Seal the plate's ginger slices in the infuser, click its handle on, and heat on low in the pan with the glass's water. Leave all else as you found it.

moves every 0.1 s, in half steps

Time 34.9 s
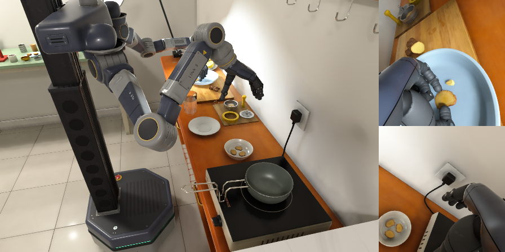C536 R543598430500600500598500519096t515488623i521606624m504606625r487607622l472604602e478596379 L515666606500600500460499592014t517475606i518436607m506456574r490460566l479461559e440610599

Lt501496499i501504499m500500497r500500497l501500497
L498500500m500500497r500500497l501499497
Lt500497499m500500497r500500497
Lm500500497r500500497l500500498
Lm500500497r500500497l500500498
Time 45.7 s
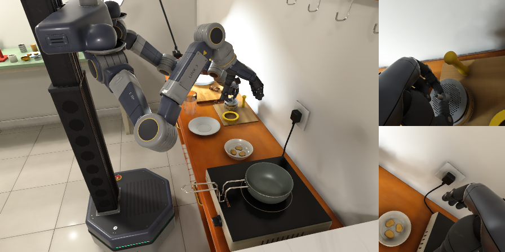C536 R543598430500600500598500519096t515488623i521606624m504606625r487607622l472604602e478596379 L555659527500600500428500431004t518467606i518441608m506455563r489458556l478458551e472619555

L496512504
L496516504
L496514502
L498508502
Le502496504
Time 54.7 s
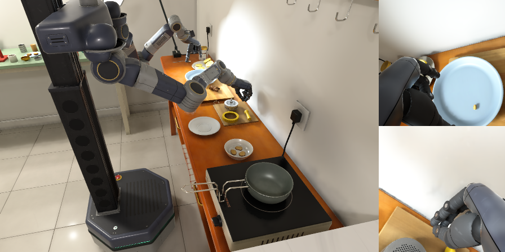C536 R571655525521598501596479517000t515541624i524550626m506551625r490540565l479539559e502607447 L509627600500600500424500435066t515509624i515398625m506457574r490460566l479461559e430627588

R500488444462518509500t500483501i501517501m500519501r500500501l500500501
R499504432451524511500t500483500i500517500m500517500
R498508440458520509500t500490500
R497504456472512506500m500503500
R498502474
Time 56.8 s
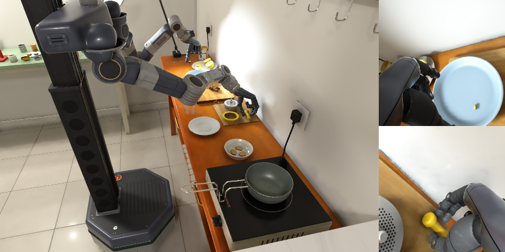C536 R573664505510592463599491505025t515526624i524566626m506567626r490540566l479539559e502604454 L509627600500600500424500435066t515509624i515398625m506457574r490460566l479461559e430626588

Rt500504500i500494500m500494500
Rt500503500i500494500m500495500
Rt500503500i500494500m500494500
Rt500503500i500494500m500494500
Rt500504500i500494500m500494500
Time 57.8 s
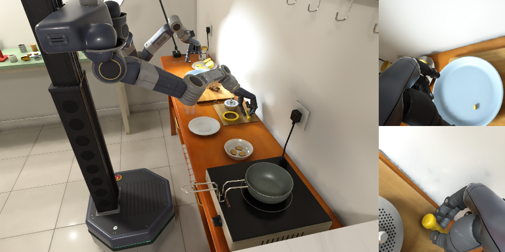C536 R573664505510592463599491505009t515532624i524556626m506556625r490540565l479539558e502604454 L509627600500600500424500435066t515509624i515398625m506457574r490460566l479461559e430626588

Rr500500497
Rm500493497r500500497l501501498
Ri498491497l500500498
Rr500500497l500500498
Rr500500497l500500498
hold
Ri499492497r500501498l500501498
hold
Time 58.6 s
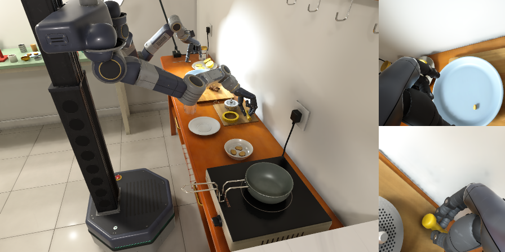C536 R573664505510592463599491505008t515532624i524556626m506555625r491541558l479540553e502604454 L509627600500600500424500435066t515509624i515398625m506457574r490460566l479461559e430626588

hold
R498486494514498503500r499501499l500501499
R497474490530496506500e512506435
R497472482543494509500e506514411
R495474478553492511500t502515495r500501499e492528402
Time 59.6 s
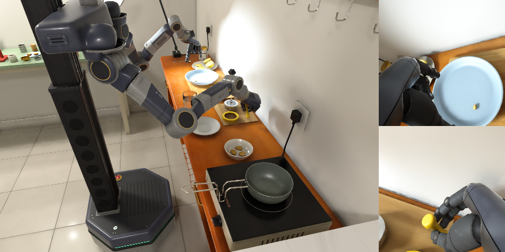C536 R570654500495591542599499513008t515533624i524555626m507555625r490542556l478541551e493618420 L509627600500600500424500435066t515509624i515398625m506457574r490460566l479461559e430626588

R492498476557494510500e455534463
R493502478557492510500
R495506480557492510500
R497510484557494510500
R497510488553494509500
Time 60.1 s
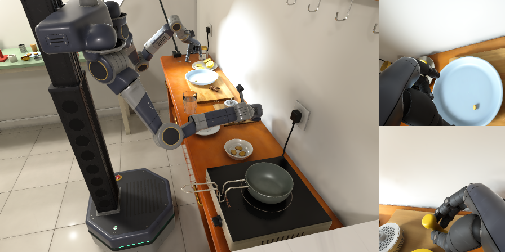C536 R569655496484556581598500519008t515533624i524555626m507555625r490542556l478541551e481628416 L509627600500600500424500435066t515509624i515398625m506457574r490460566l479461559e430626588

R495510492543494507500
R496508496528496504500
R496502498514498501500
hold
R498498500t503515495r500501499
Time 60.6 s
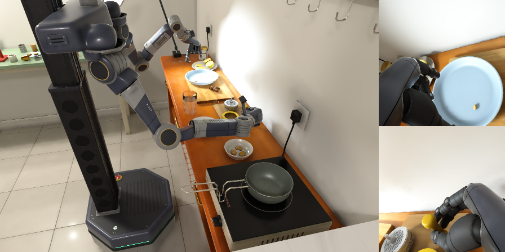C536 R568656496480540590598499522008t515533624i524555626m507555625r490542556l478541551e479631420 L509627600500600500424500435066t515509624i515398625m506457574r490460566l479461559e430626588

hold
R498500500
R498506500
R498510500
R498510498
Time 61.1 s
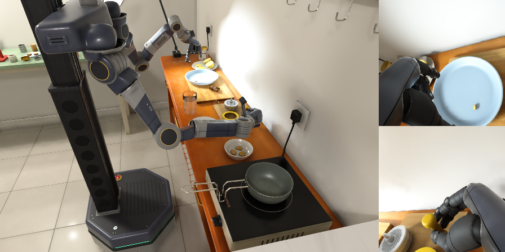C536 R569658496480540590598499522008t515533624i524556626m507555625r490543556l478541551e479630421 L509627600500600500424500435066t515509624i515398625m506457574r490460566l479461559e430626588

R498508498
hold
hold
hold
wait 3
Rt501507498i499496499m500497499
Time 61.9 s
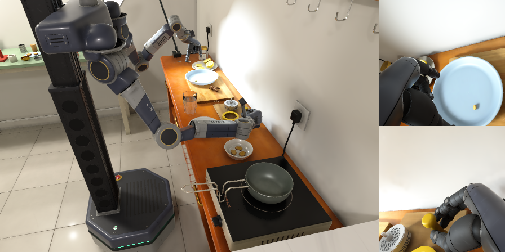C536 R569658496480540590598499522008t516533624i524556626m507555625r490543556l478541551e479631421 L509627600500600500424500435066t515509624i515398625m506457574r490460566l479461559e430626588

Rt499500500i500499500m500499500
Rt500499500i500501500m500501500
Rt500497500i500503500m500503500
Rt500497500i500504500m500504500
Rt500492500i500511500m500511500r500499502l500499502
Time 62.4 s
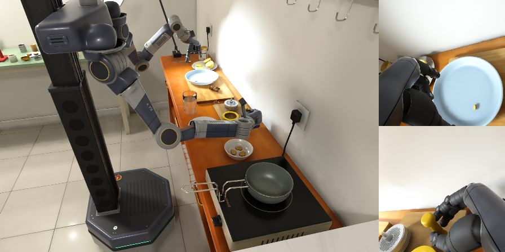C536 R569658496480540590598499522014t516529624i525559626m507558626r490543556l478541551e479631421 L509627600500600500424500435066t515509624i515398625m506457574r490460566l479461559e430626588

Rt500488500i499515499m500515500r500496503l500499504
Rt500492500i499512499r500499505l500499503
Rt500497500r500499503l501499505
Rr500501505l501499504
Rl501499504
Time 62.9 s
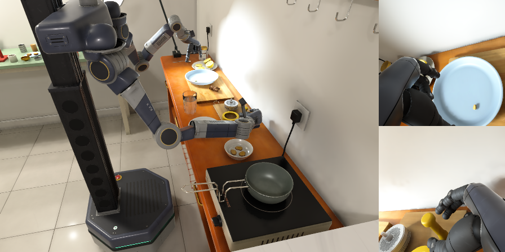C536 R569658496480540590598499522038t515520624i524574625m507573626r490541562l479539558e479631421 L509627600500600500424500435066t515509624i515398625m506457574r490460566l479461559e430626588

Rr500501503l500500502
R498496500492500499500r500500502l500500501
R496490502476500496500
R496486504461500491500
R494486504449498487500r500499501
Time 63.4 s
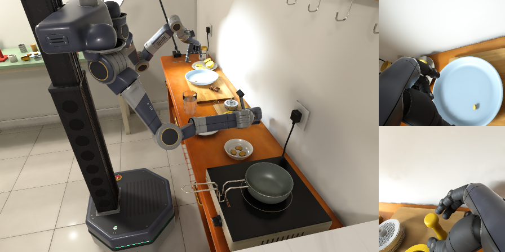C536 R568658496482555581598499522038t516520624i524574625m507573626r490541565l479539559e480629418 L509627600500600500424500435066t515509624i515398625m506457574r490460566l479461559e430626588

R494488506443498488500e536460470
R495490508443498488500e543454481
R495490508443498486500e546454497
R495490510441500486500
R495492510443500486500
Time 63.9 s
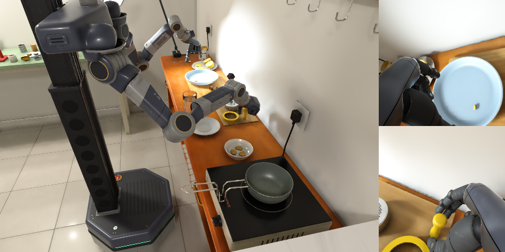C536 R567656497492594534597500524038t516520624i524574625m507573626r490540566l479539559e491618415 L509627600500600500424500435066t515509624i515398625m506457574r490460566l479461559e430626588

R497494508445500486500
R496494506451500489500
R496494506463500492500
R496496502478500495500
hold
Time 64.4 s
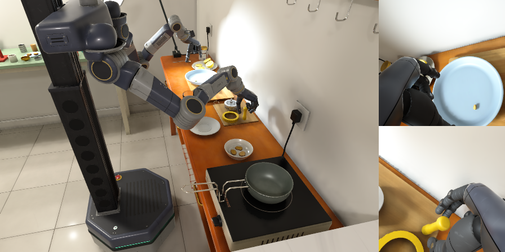C536 R567656497499600500597500524038t516520624i524574625m507573626r490540566l479539559e500610423 L509627600500600500424500435066t515509624i515398625m506457574r490460566l479461559e430626588

R498500498
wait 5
R498500500
hold
hold
R498498498
R498498498500500498500t499504500i500496500m500495500
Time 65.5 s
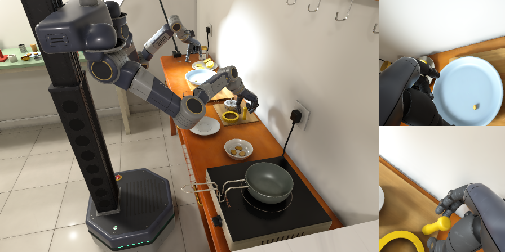C536 R567656498499600501597501524038t516520624i524574625m507573626r490540566l479539559e500609424 L509627600500600500424500435066t515509624i515398625m506457574r490460566l479461559e430626588

R498498498498500498500t499505500m500494500
R498498500498500498500i500496500m500494500
Rt500504500i500496500m500494500
Rt500504500i500496500m500494500
Rt500504500i500496500m500494500
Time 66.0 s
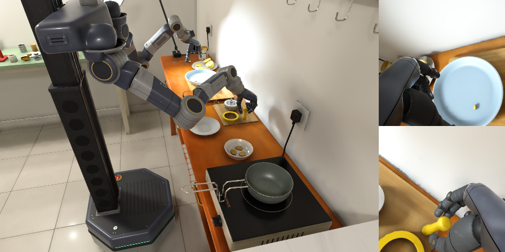C536 R567656498500600499597500524024t515527624i524567625m507564626r490540566l479539559e500609424 L509627600500600500424500435066t515509624i515398625m506457574r490460566l479461559e430626588

R500498498t500504500i500496500m500494499
Rt500504500i500496500m500494499
Rt500504500i500496500m500494500
Rt500504500i500495500
Rt500505500i500495500m500495500
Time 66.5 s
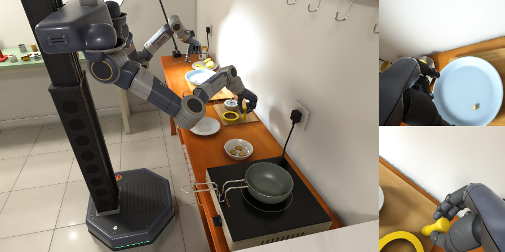C536 R567656498500600500597500524012t515532625i524561625m507556626r490540566l479539559e500609424 L509627600500600500424500435066t515509624i515398625m506457574r490460566l479461559e430626588

Rt500500499i500495500m499500500
Rt500499500i500495500
Ri500495500
Ri500495500
Rt500504499i500499499m500498499
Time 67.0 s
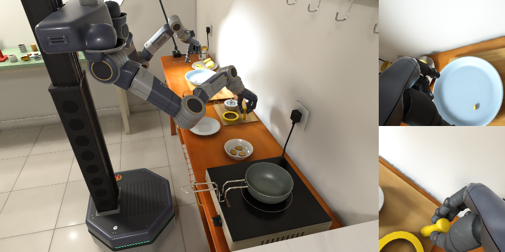C536 R567656498500600500597500524009t515531625i524555626m506556626r490540566l479539559e500609424 L509627600500600500424500435066t515509624i515398625m506457574r490460566l479461559e430626588

Rt501509497i499498498m500496498r500500499l500500499
Rt501511497i499498498m500496498r500500497l501500497
Ri499496499
Rt501509498i498494498m500495498r500500497
Rt501510497i498493497m500494497r500500497l500500498
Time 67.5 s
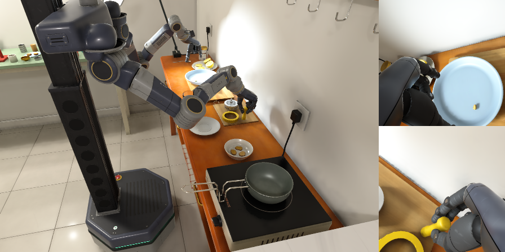C536 R567656498500600500597500524006t515534624i524555625m506555625r490540563l479539557e500609424 L509627600500600500424500435066t515509624i515398625m506457574r490460566l479461559e430626588

Rl500500498 Li501499500m500500505r500500501
Rt501511497i499494498r500500497l500501498 Lt500501500i503498500m499497521r500503512l500501504
Rr500500497l501501498 Lt501503499i505497499m498476542r499493538l500500526
Li505498500m498445544r497459554l497477546
Rr499501498l500501498 Lt500502499m499447528r498435541l492441540
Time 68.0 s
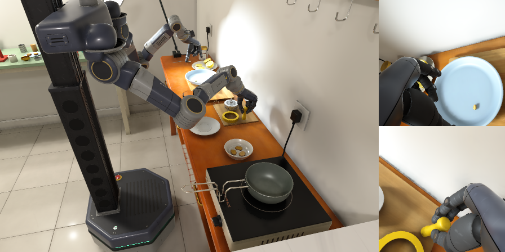C536 R567656498500600500597500524006t515534624i524555625m506554625r491540559l479540553e500609424 L509627600500600500424500435081t515511623i520397625m504434617r489452605l479461587e430626588

Lm500461508r499442516l491436516
Lm500483500r500474500l496459496
Rr500501499l500501499 Lr500489498
Ll501495497
hold
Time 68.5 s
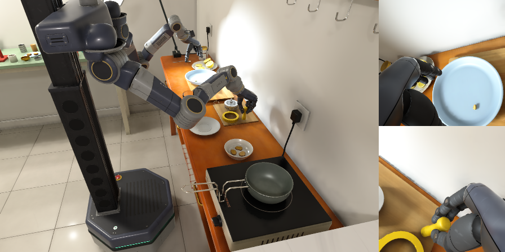C536 R567656498500600500597500524006t515534624i524555625m506554625r490541557l478542551e500609424 L509627600500600500424500435096t515512623i521396625m504394625r487394622l472397603e430626588

Rr500501499 Ll500498499
hold
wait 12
R498476496e508486495 L510506471500502500500t500497501i500502500m500504500r500504500l500503502
R495456488500502500500e509480487 L522512440500504500500
R489448459500506500500e500486468 L533516420500508500500m500503500l500502501
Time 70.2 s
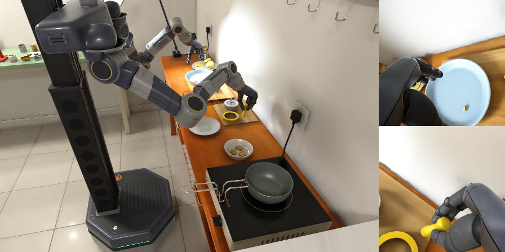C536 R567650496501600500597500523006t515534624i524555625m506554625r490542556l478542551e501607422 L512629591500600500422500437095t515509624i521401626m504397625r488397622l472398604e432627587

R481448431500510500500e489496449 L538520407500510500500
R478454413500514500500t501512497r500501500e480502439 L538522401500510500500
R476464405500516500500t501513495i498493497e474504438 L538522403500512500500
R476470405500518502500t502515495i498492497m499493497e468504440 L538522403500514500500
R474472406500518502500t502516495i498491497e466504444 L538522403500514500500
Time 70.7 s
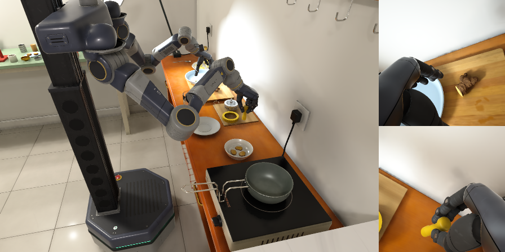C536 R561639472501600500600499508005t515534624i524555625m506554625r490543556l478542551e494608406 L524635564499600500416499446094t515509624i521402627m504398625r488397622l472400605e442628581

R474472406500518502500e464504446 L538522405500514498500
R476472407500516500500e462504448 L540522405500516498500
R476470409500514500500e461500452 L540522405500516500500
R476472415500512502500e461498456 L538522405500516500500
R482478433500508502500 L538522405500514498500
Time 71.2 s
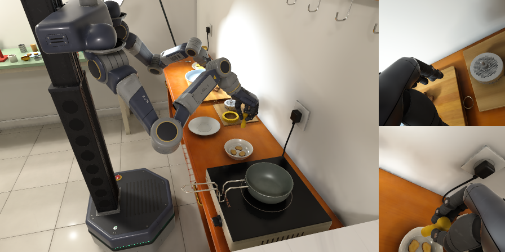C536 R555632449501600501600500495005t515535624i524555626m506554625r490543556l478542551e483609391 L534641540499600500409499458094t515509624i521402627m504398625r488397622l472400605e456625574

R487486455498506500500t501512496i498492497m500494497 L538522407500514498500
R493492478t501511496i498493497m500495497 L538522407500514498500
Rt501510497m500495498 L538520407498512498500e549478457
L538520409498510500500e549476455
Ri499494498m500496498 L534520414500508500500e543478449
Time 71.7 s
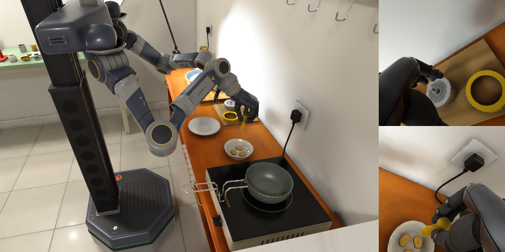C536 R553630443500600500600500492005t515534624i524555625m506554625r490543556l478542551e480609389 L546648512499600501405499470094t515509624i521402627m504398625r488397622l472400605e469620561

L526516432500506498500e531482456
L517508455498504498500
L509504479
L502500496
L498498502500500498500
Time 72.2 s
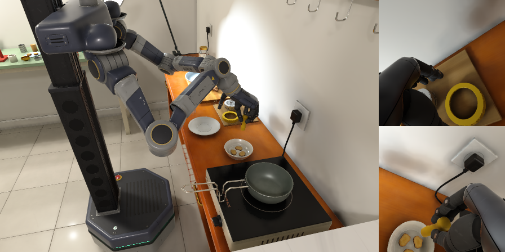C536 R553630443500600500600500493005t515534624i524555625m506554625r490543556l478542551e480609389 L550650503499600500404499473094t515509624i521402627m504398625r488397622l472400605e474617554

hold
hold
hold
L496498504
hold
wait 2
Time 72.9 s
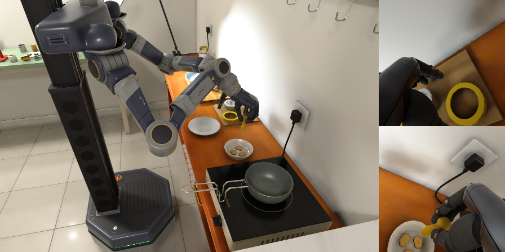C536 R553630443500600500600500493005t515534624i524555625m506554625r490543556l478542551e480609389 L550650503500600500404500473094t515509624i521402627m504398625r488397622l472400605e474618554

L500520494t500499501i500497499m500501500r500501500l500499499
L501540488
R498498502 L499548488
L497544492
L498538498
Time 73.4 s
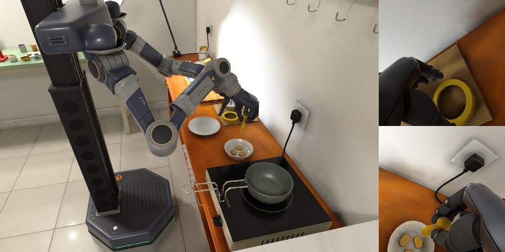C536 R554630443500600500600500493005t515534624i524555625m506554625r490543556l478542551e480609389 L550660500500600500404500473093t515508624i521402627m504398625r488398622l473403606e472620552

L498530500
L498514500
hold
L498500502l499496498
Lt500497500i500497499m500504500r500504500l499505502
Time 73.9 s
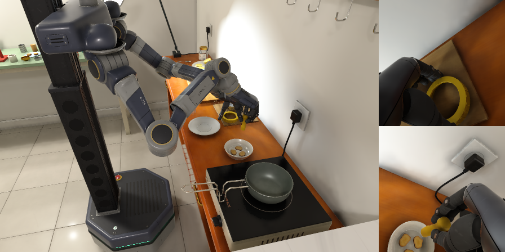C536 R554630443500600500600500493005t515534624i524555625m506554625r490543556l478542551e480609389 L550664500500600500404500473092t515508624i521402627m504398625r488398622l473402606e471622551

Lt500496500i500498499m500505500r500505500
Lt500496500m500505500r500505500l500505502
Lt500496500m500505500r500505500l500505501
Lt500496500m500505500r500505500
Lt500496500m500505500r500505500l499502500
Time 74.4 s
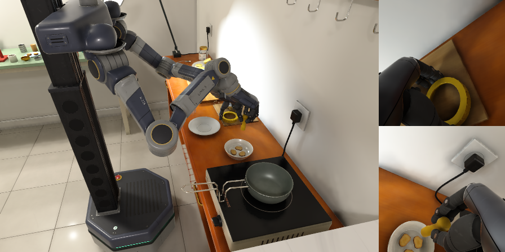C536 R554630443500600500600500493005t515534624i524555625m506554625r490543556l478542551e480609389 L550665500500600500404500473081t515501625i520405627m504406625r488406621l474416610e471622551

Lt500496500i501492498m500505500r500505500l499499499
Lt500501500m500505500r500505500l499497498
Lt500496500i500495499m500501500r500499500l499489497
Lt500485501i500505501m500503500r500497500
Lt501474500i499511503m500505500
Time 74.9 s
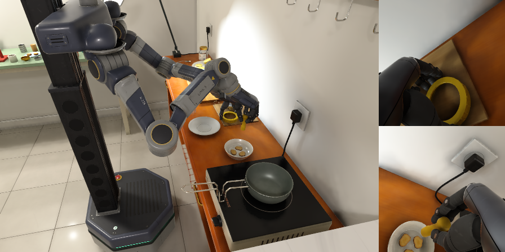C536 R554630443500600500600500493005t515534624i524555625m506554625r490543556l478542551e480609389 L550665500500600500404500473081t515499624i521398626m504409625r488410622l473413610e471622551

Lt501474499i500511502m500509499
Lt500478498i500510502m500514499r500501500
Lm501515499
hold
hold
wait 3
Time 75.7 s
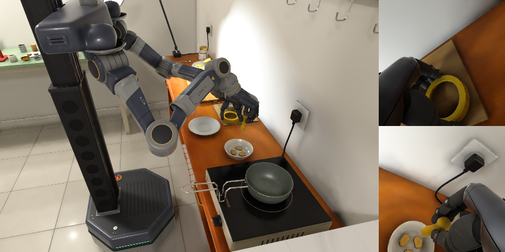C536 R553630443500600500600500493005t515534624i524555625m506554625r490543556l478542551e480609389 L550664500500600500404500473074t516494625i521404627m504406625r488409621l472407608e471622551

L499472508500488500500
L501444518500474500500e522478495
L507440538500452500500e529470490
L510448559500432500500
L513460569500424500500
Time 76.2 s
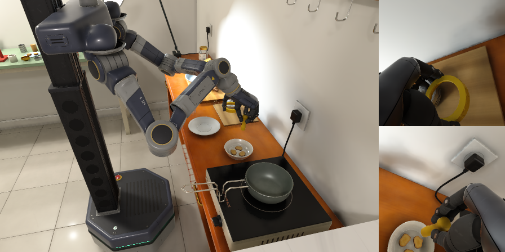C536 R553630443500600500600500492005t515534624i524555625m506554625r490543556l478542551e480609389 L552653508500600500419500441074t516494625i521404627m504407625r488409621l472407608e476616549

L513472571500424500500
Rt502510497i498493497 L511492573500424500500
L511510571500430500500
L507528548500450500500
L501536522500470500500
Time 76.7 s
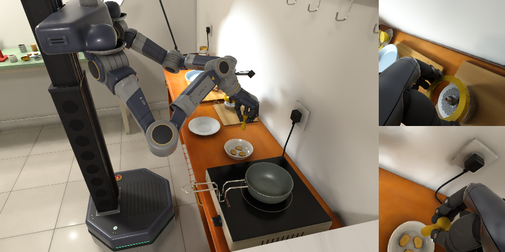C536 R554630443500600500600500493005t515534624i524555625m506554625r490543556l478542551e480609389 L555653526500600499472499404074t516494625i521404627m504407625r488409621l472407608e481610542

L499524508
L496506502502498500500
hold
Lt499478498i499508501
L498500500
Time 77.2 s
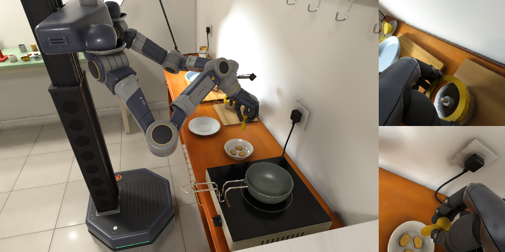C536 R553630443500600500600500493005t515534624i524555625m506554625r490543556l478542551e480609389 L555656527500600500478500403074t515494625i521404627m504407625r488409621l472407608e481610540

L498508498
L496518498
L494522500
L496520500
L498512500
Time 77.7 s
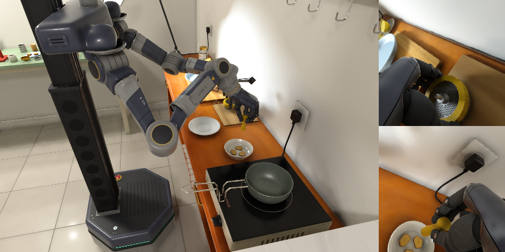C536 R553630443500600500600500493005t515534624i524555625m506554625r490543556l478542551e480609389 L555660526500600500477500403074t514494625i521405627m504407625r488409621l472407608e481611539

hold
hold
hold
L496512502
L496516502498506500500
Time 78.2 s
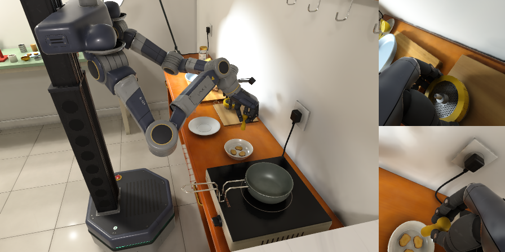C536 R553630443500600500600500493005t515534624i524555625m506554625r490543556l478542551e480609389 L555661526500600501477501403074t514494625i521405627m504406625r488409621l472407608e481611539

L496516502498540500500e481526543
L496516502498576502500e461544577
L494516502498596502500t503477499i499507501e448550588
L494516504498604502500e442546586
L494516504498606502500e441534578
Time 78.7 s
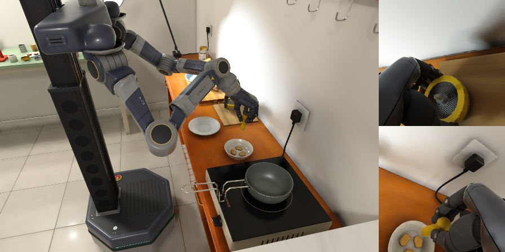C536 R553630443500600500600500493005t515534624i524555625m506554625r490543556l478542551e480609389 L555661527500600500421500439074t515495625i520406627m503407625r488409621l472407608e471620558

L496514502498604500500e446522570
L496514502498602500500e458508561
L496514504500598500500e473496552
L496514504500594500500e489484541
L498514504498588500500t500475499i500505501m502512500
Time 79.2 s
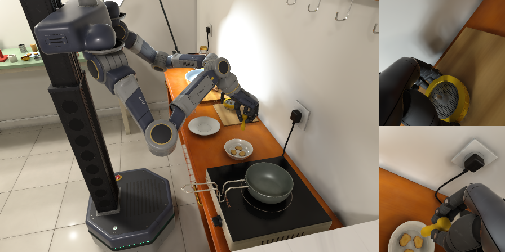C536 R553630443500600500600500493005t515534624i524555625m506554625r490543556l478542551e480609389 L555661527500600500402500521074t516495625i520406627m503408625r488409621l472407608e463620573

L498514504498584502500
L498514504500586502500
L498514502500588500500t498476498i499506501e545460489
Rt500511497 L500514502498582500500e552456474
L500514502498576500500
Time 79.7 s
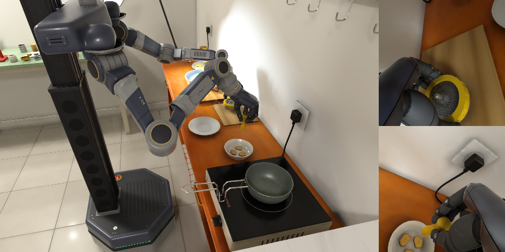C536 R553630443500600500600500492005t515534624i524555625m506554625r490543556l478542551e480609389 L555661528500600500454500589074t516495625i521405627m504408625r488409621l472407608e472610573

L500514502500572500500
L498512500500550500500
hold
hold
hold
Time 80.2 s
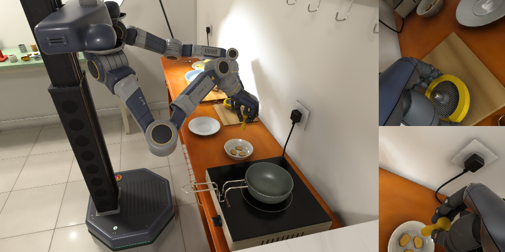C536 R553630443500600500600500493005t515534624i524554625m506554625r490543556l478542551e480609389 L555661528500600500488500599074t516495625i521405627m505407625r488409621l472407608e481602565

L498500500500500500500
Lt497476498
hold
hold
hold
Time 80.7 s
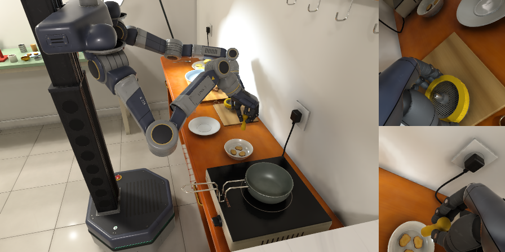C536 R554630443500600500600500493005t515534624i524554625m506554625r490543556l478542551e480609389 L556661528500600500488500599074t514495625i521405627m505407625r488409621l472407608e481602565

L498498500
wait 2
Lt501477499
Lt501479499i499506501m501512499
Rt502511497 Lt500491500i500502500m500506500
Lt500501500i500499500m500499500
